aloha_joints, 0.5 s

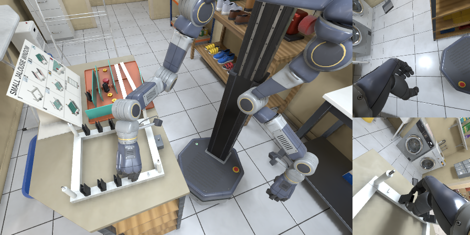R joints 22 28 -37 81 32 -67 -46, 563 -110 935, 20 -14 -97, 56 83 0, 9, tips 15 30 124, 15 62 125, 7 45 63, -10 43 56, -22 42 51. L joints 87 -20 -9 85 10 -63 -82, 150 349 706, -42 0 -91, -91 0 42, 38, tips 15 -20 124, 21 -73 125, 4 -74 125, -12 -74 122, -28 -76 110. Torso joints 703. Base. Camera 669 163 1547, -51 -39 -77, -62 78 1
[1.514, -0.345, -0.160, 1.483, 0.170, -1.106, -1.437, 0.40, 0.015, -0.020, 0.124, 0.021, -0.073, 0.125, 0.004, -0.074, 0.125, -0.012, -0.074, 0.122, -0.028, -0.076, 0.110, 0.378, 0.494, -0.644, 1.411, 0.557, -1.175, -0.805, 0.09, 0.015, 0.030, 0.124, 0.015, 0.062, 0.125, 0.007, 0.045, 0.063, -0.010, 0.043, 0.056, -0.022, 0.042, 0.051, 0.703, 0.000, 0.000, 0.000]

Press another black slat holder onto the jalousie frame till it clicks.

[1.513, -0.346, -0.165, 1.485, 0.166, -1.106, -1.429, 0.40, 0.015, -0.020, 0.124, 0.021, -0.074, 0.126, 0.004, -0.074, 0.125, -0.012, -0.074, 0.122, -0.028, -0.076, 0.110, 0.391, 0.467, -0.644, 1.381, 0.560, -1.140, -0.843, 0.00, 0.021, 0.068, 0.105, 0.023, 0.024, 0.104, 0.007, 0.045, 0.063, -0.011, 0.044, 0.055, -0.022, 0.042, 0.051, 0.703, 0.000, 0.000, 0.000]
